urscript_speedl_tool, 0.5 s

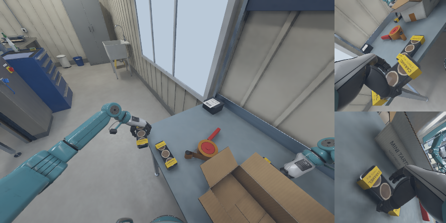R 532 583 201, -9 98 19, -92 0 -40, 78, tips 15 1 125, 21 93 125, 4 93 125. L -147 527 391, 0 100 0, -97 0 -26, 52, tips 15 -12 124, 21 -78 125, 4 -79 125. Base. Head 0 42. Camera 619, 0 67 74, 100 0 0

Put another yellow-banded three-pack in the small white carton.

speedl(in_tool([0.005, 0.001, 0.020, 0.00, 0.00, 0.00]), a=5) # right
rq_move(49) # right
set_thumb([0.000, 0.000, 0.000]) # right
set_index([0.000, 0.000, 0.000]) # right
set_middle([0.000, 0.000, 0.000]) # right
speedl(in_tool([0.000, 0.000, 0.000, 0.00, 0.00, 0.00]), a=5) # left
rq_move(157) # left
set_thumb([0.000, 0.000, 0.000]) # left
set_index([0.000, 0.000, 0.000]) # left
set_middle([0.000, 0.000, 0.000]) # left
set_base([0.000, 0.000, 0.000])
set_head([0.00, 0.00])
